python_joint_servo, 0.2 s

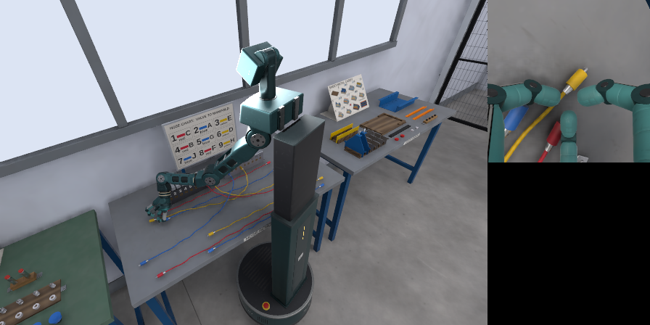R joints -36 39 53 35 -93 32, 499 413 24, 32 46 -83, 95 -16 28, 22, tips 0 -19 136, 17 10 136, -17 10 136. Torso joints 718. Base. Camera -491 653 1030, 57 -55 -62, -73 -68 -8
arm.servo_j([-0.624, 0.689, 0.918, 0.618, -1.627, 0.565])
arm.gripper.move(0.022)
arm.move_thumb(0.000, -0.019, 0.136)
arm.move_index(0.017, 0.010, 0.136)
arm.move_middle(-0.017, 0.010, 0.136)
torso.move(0.718)
base.move(0.000, 0.000, 0.000)

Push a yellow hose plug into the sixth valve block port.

arm.servo_j([-0.634, 0.730, 0.813, 0.618, -1.560, 0.550])
arm.move_thumb(0.000, -0.019, 0.137)
arm.move_index(0.016, 0.009, 0.136)
